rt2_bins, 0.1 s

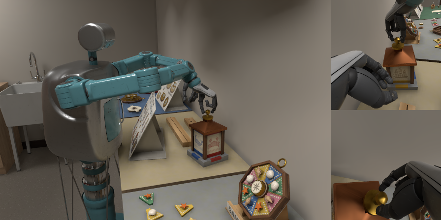R 593 39 249, 0 0 -100, 98 -22 0, 14, tips 8 27 125, 24 67 126, 6 45 69. L 486 223 252, -25 -43 -87, -87 50 0, 15, tips 15 -32 124, 21 -62 125, 4 -62 125. Base. Camera 566 -1136 648, -14 94 -32, 99 14 -4

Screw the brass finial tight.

0 128 128 128 128 128 128 244 129 129 127 127 126 127 128 128 128 128 128 128 128 128 128 215 128 128 128 128 128 128 128 128 128 128 128 128
